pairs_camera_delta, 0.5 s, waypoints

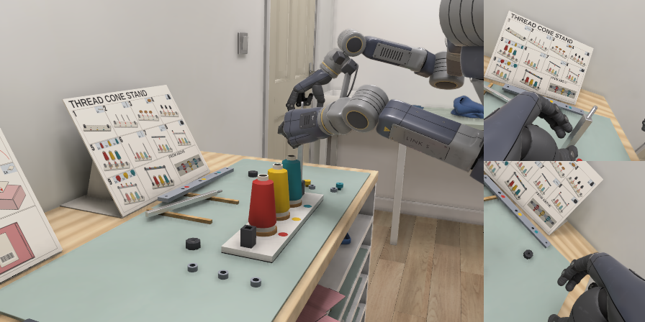R 184 -126 1302, 0 97 25, -97 -6 22, 41, tips 15 19 125, 24 75 125, 6 75 125, -10 40 66, -21 39 60. L 135 -67 1051, 10 26 96, 99 8 -12, 17, tips 15 -30 125, 21 -63 126, 6 -61 124, -10 -43 57, -22 -41 52. Base. Camera 372, 0 -97 -25

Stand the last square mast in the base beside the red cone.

R: position x=+0 y=+0 z=+0 grip=-1 thumb thumb_x=+0 thumb_y=+0 thumb_z=+0 index index_x=+0 index_y=+0 index_z=-1 middle middle_x=+0 middle_y=+0 middle_z=+0 ring ring_x=+0 ring_y=+0 ring_z=+1 little little_x=+0 little_y=-1 little_z=+0 | L: position x=-3 y=-35 z=-34 grip=+7 thumb thumb_x=+0 thumb_y=+4 thumb_z=+0 index index_x=+3 index_y=-3 index_z=+0 middle middle_x=+0 middle_y=-6 middle_z=+1 ring ring_x=+0 ring_y=+2 ring_z=+8 little little_x=+1 little_y=+2 little_z=+6 | base forward=+0 left=+0 turn_left=+0.0
